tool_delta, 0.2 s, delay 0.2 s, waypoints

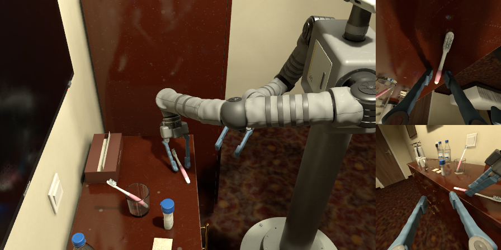R 145 911 1006, -47 31 -83, -87 0 50, 62. L -28 979 989, 18 85 -50, 94 0 34, 31. Camera 998, 0 62 78, 100 0 0

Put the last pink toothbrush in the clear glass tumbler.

R499501500499501500500 L501500503500500501480
